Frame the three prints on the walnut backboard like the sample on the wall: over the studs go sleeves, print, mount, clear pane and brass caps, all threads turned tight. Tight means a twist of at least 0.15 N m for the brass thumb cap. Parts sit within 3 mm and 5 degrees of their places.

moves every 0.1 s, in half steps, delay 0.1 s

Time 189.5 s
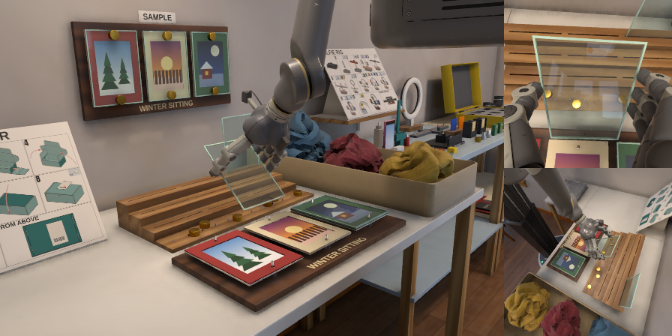C515 R495567500457578545572499569136t500419676i530579678m500578678r470578678e549419485

R542532445472500472500
R542532445472500472500
R544536447472500472500
R542536447472500472500
R540536447472500472500
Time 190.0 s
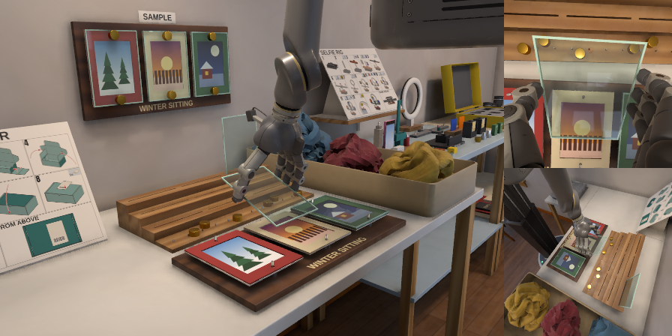C515 R508577484480595523572499569136t500419676i530579678m500578678r470578678e537414478

R538536449474500474500
R538536453476502476500
R531530460480502478500
R522520472485500483500
R513512483491500489500
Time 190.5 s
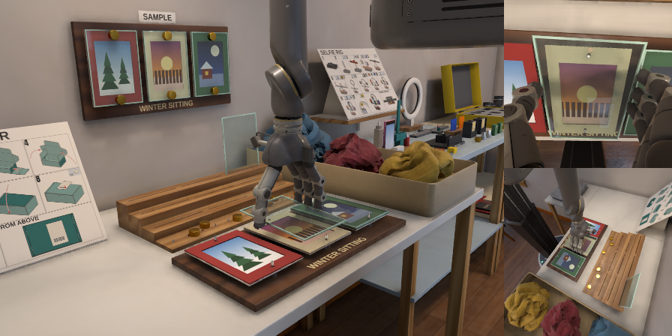C515 R517586472500600503572498569136t500419676i530579678m500578678r470578678e522418471

R504506494
R502502500
hold
hold
R500502500498498500500
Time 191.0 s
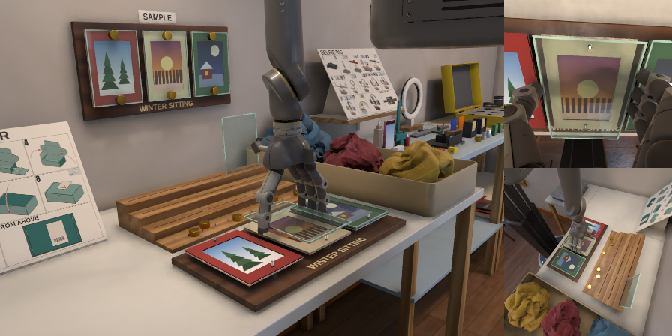C515 R518587471502600501572498569136t500419676i530579678m500578678r470578678e520419470

R500506502
R500510502498500498500
R500514500498500498500
R498514500
R500510500
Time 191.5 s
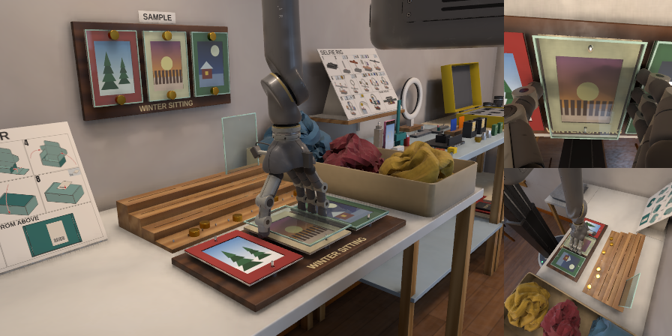C515 R518590471503600500572498570136t500419676i530579678m500578678r470578678e519422471

R502508500
R500506500
hold
hold
hold
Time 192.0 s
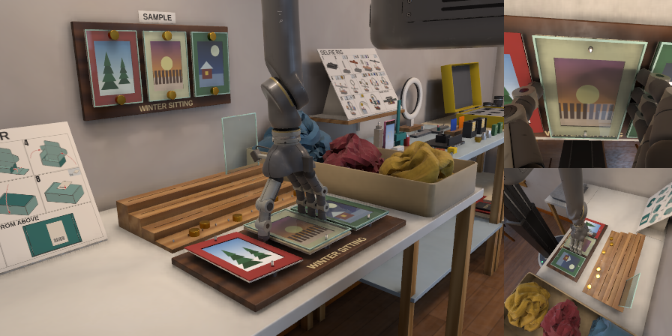C515 R518591471503600499572499569136t500419676i530579678m500578678r470578678e519423471

Rt500504501i500497501m500497501r500498501
R500498500t500501500i500500501m500500501r500500501
Rt500498500i500502500m500502500r500502500
R500498500t500497500i500503500m500503500r500503500
R500496500t500496500i500504500m500504500r500504500
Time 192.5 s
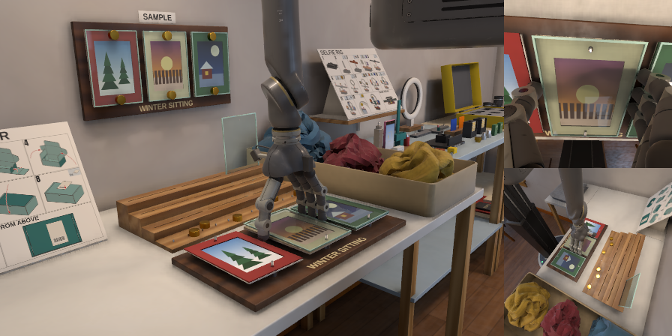C515 R518591471503600500572498569139t500418676i530580678m500580678r470580679e519423471

R500492500t500494500i500505500m500505500r500505500
R500482498t500493500
R500470500t500492498i500504499m500504499r500504499
R500464500t500490497i500505499m500504499r500505499
R500466498t500490496i500505498m500505498r500502499
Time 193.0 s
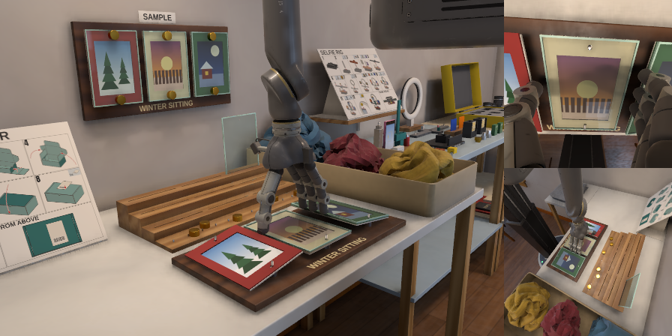C515 R518585471502600500572499569147t500414677i530585679m500585678r470585678e519417468

R500480498t500495498i500502499m500502499
Rt500501500i500499500m500499500r500499500
Rt500503501m500499501
hold
hold
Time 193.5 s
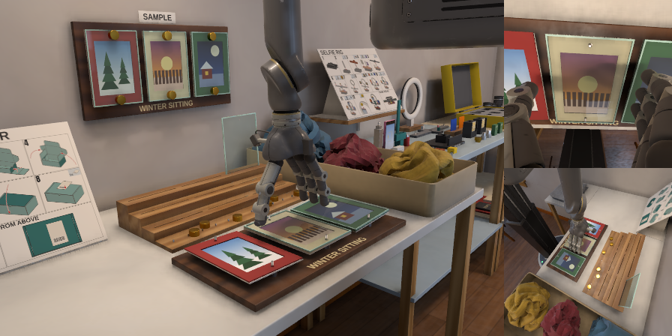C515 R518582471503600500572499569151t500412676i530586678m500586678r470586678e520414467

hold
hold
hold
R497492514504500504500t500504500i500496500m500497500r500496500
R494484532511500511500m500496500
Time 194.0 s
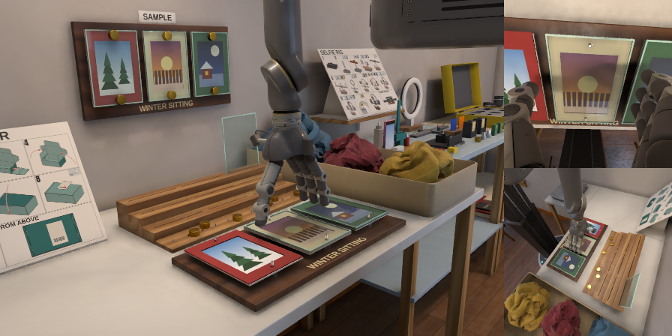C515 R518582472501600501572499569149t500413676i530585678m500585679r470585678e521414468

R492472556519500519500t500503500i500499500m500499500r500499500
R491464574526498526500t500502501i500499500m500499500r500499500
R488460583530498530500t500501500m500499500
R486458587532500532500t500501501i500498500m500499500
R483456591534500535500t500505502i500497501m500498501r500497501e621508543
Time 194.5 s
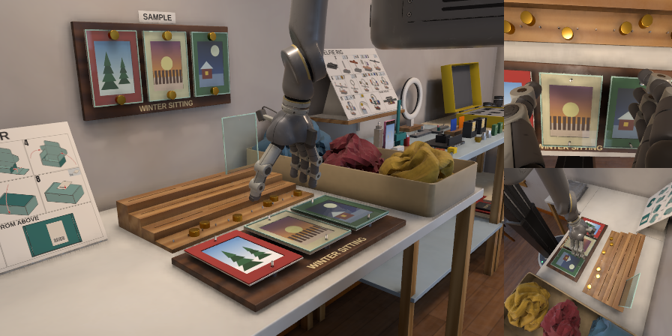C515 R514572493478594524572499570142t500416676i530582678m500582679r470582678e549410481

R481456593534500535500t500500499i500499500m500501500r500501500e615520539
R481458595536500535500t500503500i500499500m500499500r500499500e614534536
R483462597535500537500t500505500i500498500m500498500r500498500e610550532
R483466597535498537500t500498499i500501499m500500499r500500499
R483470599537498537500
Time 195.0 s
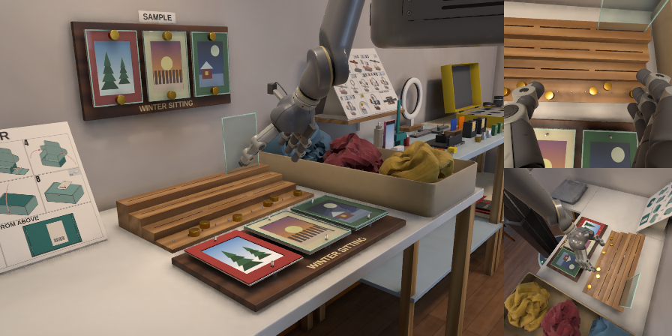C515 R508560520451571551571499570136t500421677i530579678m500580679r470579679e577419489

R481476599537500537500
R481484599537500537500i500501500
R479500599537500537500
R479516595535498537500
R476528580534498535500
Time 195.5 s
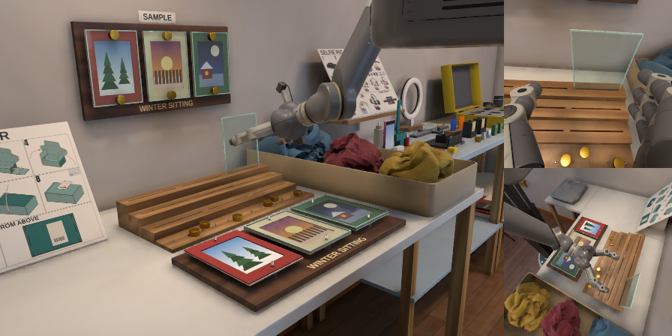C515 R501557548433530568571499570142t500417676i530581678m500582678r470581678e594449495

R475536562530500530500
R477530538522500522500
R483520517513500513500
R492512505506502506500
hold
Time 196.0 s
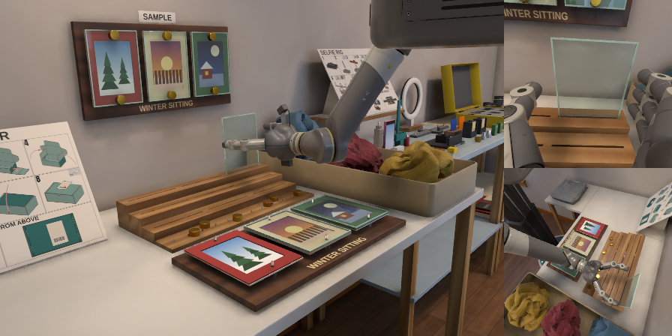C515 R496563558430506571571500570142t500416676i530581678m500582678r470581678e593474493

hold
hold
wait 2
R496500504
R491500507
R487502513
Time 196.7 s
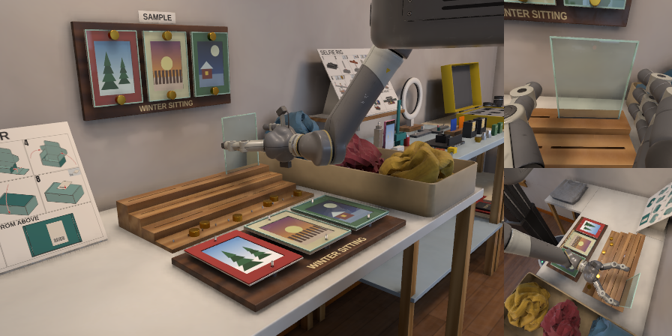C515 R496563559430506571572500570142t500416676i530581678m500582678r470581678e592474493

R487502517502500500500
R485500517
R485502517
R489502515
R493500514
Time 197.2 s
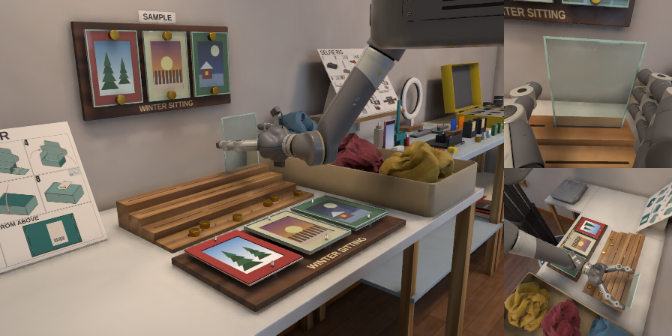C515 R492564563430505571571499570142t500416676i530581678m500582678r470581678e588476494

R495500512
R495500510
R496500506e492496501
R498500504e492496501
Rr500500501
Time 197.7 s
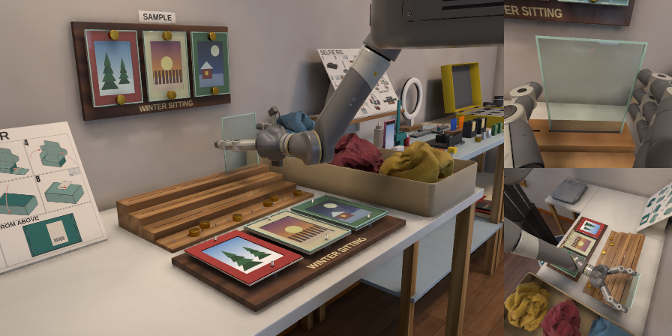C515 R491564566430505572572499570142t500416676i530582678m500582678r470582678e586476494

hold
hold
Rt500505500i500494500m500494500r500495500
Ri500499500r500496500
Rr500496500
Rt500500501i500498501m500499501r500501500
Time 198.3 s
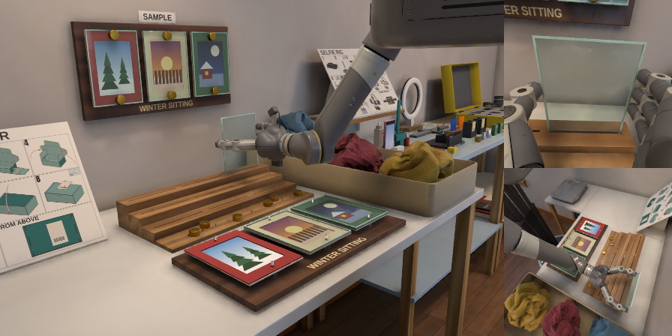C515 R491564566430505571571499570137t500419675i530581678m500579677r470579678e586476494

Rt500504502i500495501m500497501r500499501
Rt500507502i500494501m500496501r500497501
R500496500t500509502m500495501r500496501
R500492500i500495501m500495501r500496501
R498482502
R498466502
